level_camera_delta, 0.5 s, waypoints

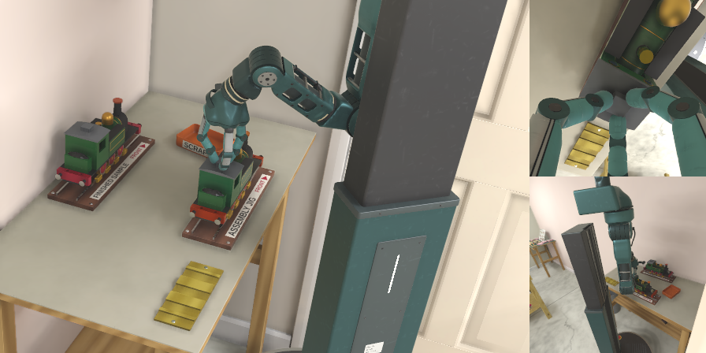R 14 858 1444, 1 100 -1, 95 -1 -31, 19, tips 0 -15 152, 16 9 152, -17 10 153. Base. Camera 1013, 7 52 85, 99 -12 0

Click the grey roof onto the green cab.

R503515500500500499485t500513494i482492491m518491491 B500500500
